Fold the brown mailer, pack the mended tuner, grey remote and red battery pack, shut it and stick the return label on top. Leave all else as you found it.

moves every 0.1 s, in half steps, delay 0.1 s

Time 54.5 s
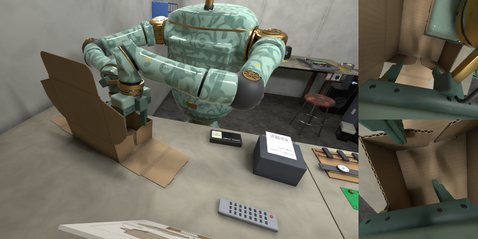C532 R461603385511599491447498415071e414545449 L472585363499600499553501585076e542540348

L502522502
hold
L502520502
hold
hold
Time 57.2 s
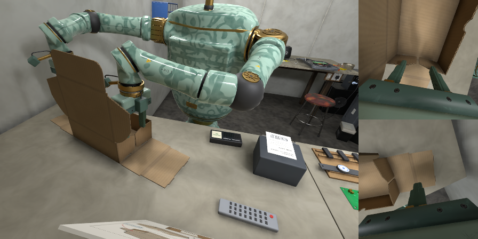C532 R403580409500600500414500552000e404520480 L473586364500600500554500584061e542541348

R425552551
R430548546
R457530529
hold
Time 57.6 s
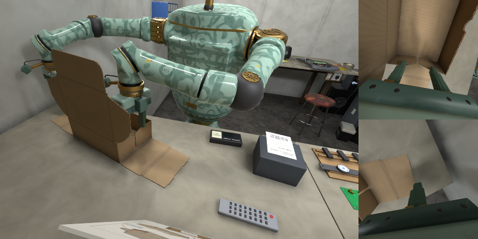C532 R387590418500600500416500554000e404526488 L473586364500600500554500584061e542541348

hold
hold
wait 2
R498500498
R499502496
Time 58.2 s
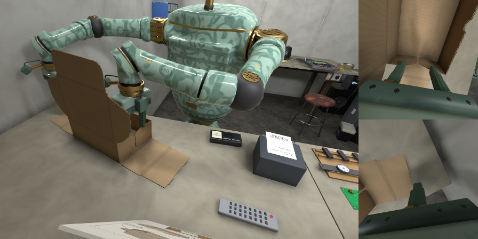C532 R387590419500600500415500553000e404526489 L473586364500600500554500584061e542541348

R498502498
hold
hold
hold
R497536479500498498500
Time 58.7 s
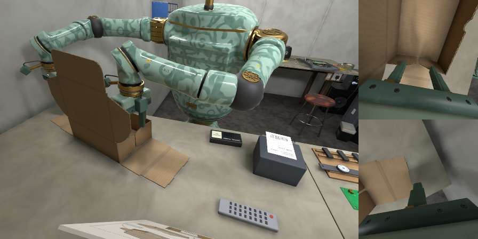C532 R386591418500600500415500553000e404526488 L473586364500600500554500584061e542541348

R492568461500496498500
R494558470
R498530489
R500518498
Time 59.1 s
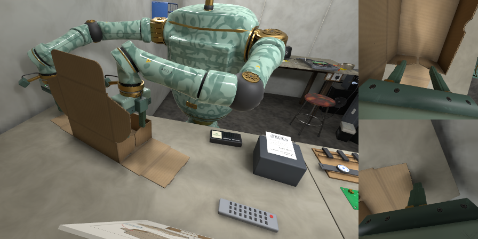C532 R385601413501600500415500552000e404531481 L472586364500600500554500584061e542541348

R502516498
R505510495
R510504492
R512502490
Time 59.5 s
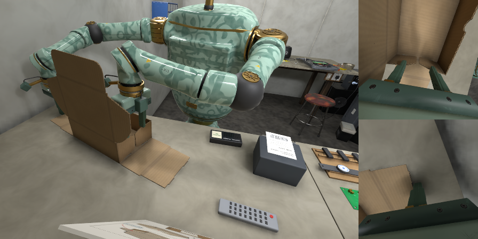C532 R386603413500600500415500552000e404532481 L472586364500600500554500584061e542541348

R512498490
R510486492496500491500
R512470490489500483500
R515464489488500481500
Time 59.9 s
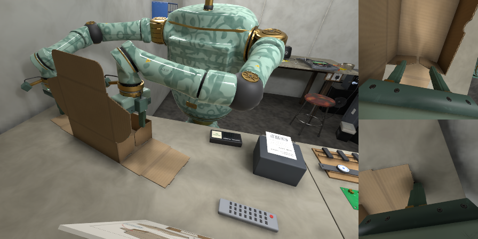C532 R387602412502600499415502552000e404532481 L472586364500600500554500584061e542541348

R517464487486498478500
R524460483483498474500
R529460480482500471500
R536466475482500469500
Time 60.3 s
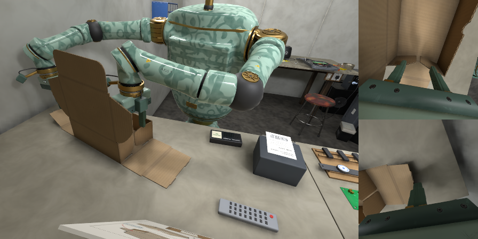C532 R390594410518598490416520551000e404530484 L472586364500600500554500584061e542541348

R543476471482500469500
R553496467484500472500
R551516464486500478500
R533536479490500488500e501516494
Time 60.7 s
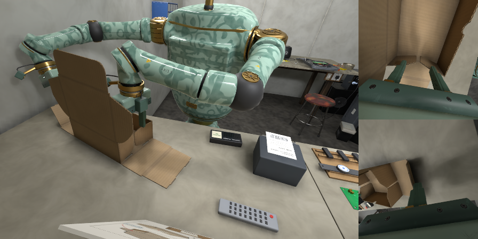C532 R398588405538590478423544547000e404531484 L472586364499600500554500584061e542541348

R516550491
R505546497
R505526497
R510494492504500509500
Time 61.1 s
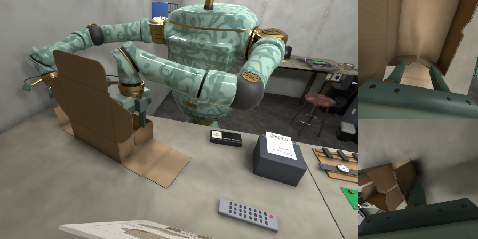C532 R403597403542587474426550545000e404535483 L472586364499600500554500584061e542541348

R515466487506500518500
R522452482505500522500
R525454481507500522500
R530460478507500522500
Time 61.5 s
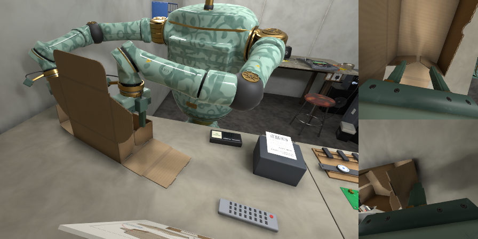C532 R405592401532592477421540547000e404531483 L472586364499600500554500584061e542541348

R532464476505502522500
R522478482503502513500
hold
hold
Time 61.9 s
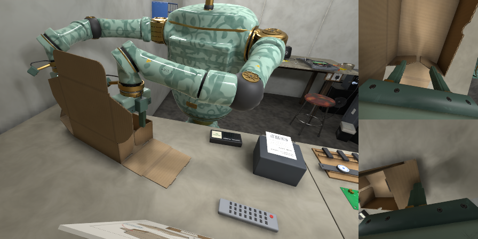C532 R411584397519596481417526549000e404527480 L472586364499600500554501584061e542541348

hold
R501500494500500500522
R515496487498500502500 L504520499
R527492479495500503534
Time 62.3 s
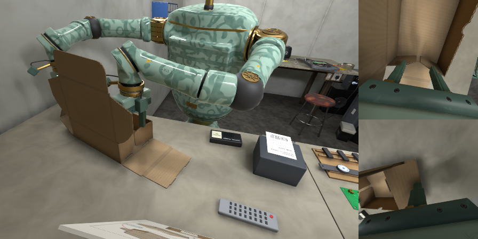C532 R411584397519596481417526549008e404526480 L472586364499600500554501584061e542541348

R530494478495500503500 L507520497
R527498479495500503514
R527506479495500505500 L507520497
R530512478495500505500 L507520495
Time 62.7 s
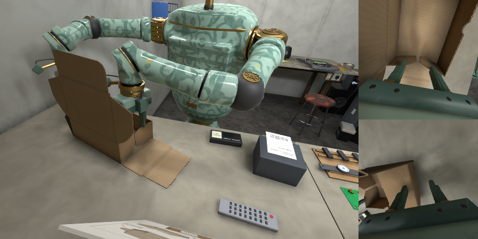C532 R418582393517596478416526548056e404526478 L473586364499600500554500584061e543541348

R527512479497500503500
R522512482497500503497
R522510484497500503500 L504520499
R520508484497500503486e501496488
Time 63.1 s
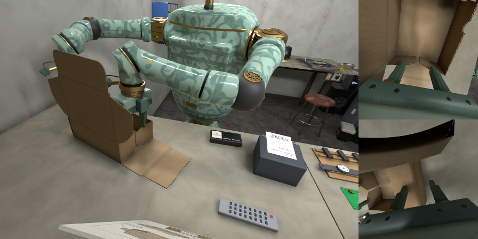C532 R424584390515595474416526547054e404527475 L473586364499600500554500584061e543541347

R518508485499500506500
R513506487500502510500
R510508490505502515500
R506510491508504520500
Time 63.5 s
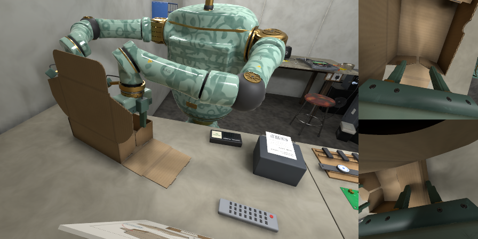C532 R428585387511596472415523547041e404526472 L473586364499600500554500584061e543541347

R506518491505504524500
R504526491501504525500
R504536491498504520500
R504538493494504517493
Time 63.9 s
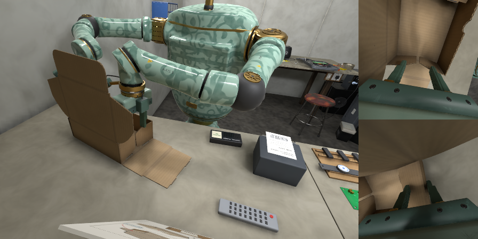C532 R428587386492597476414505550043e406525466 L473586364499600500553500585061e543541347

R501536496493502513500
R498532500492500508490
R491528502492502510500
R487524503491504512481
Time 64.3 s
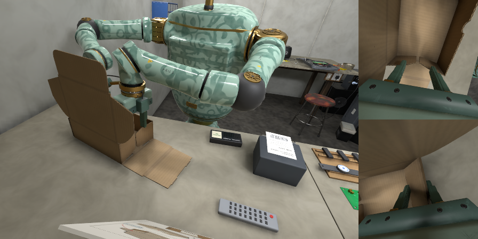C532 R427594386481594471414498552038e406528465 L473586364499600500554500584061e543541347

R487518503493504513500
R491518504495504511500
hold
R493512503500502502496
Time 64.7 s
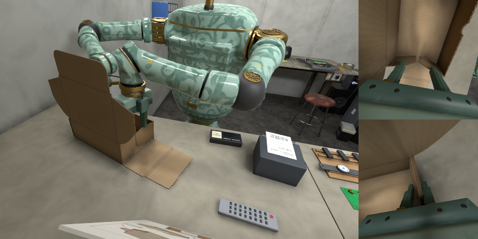C532 R425596387473590466416495553021e406530467 L473586364499600500554500584062e543541347

hold
R496508501
hold
hold
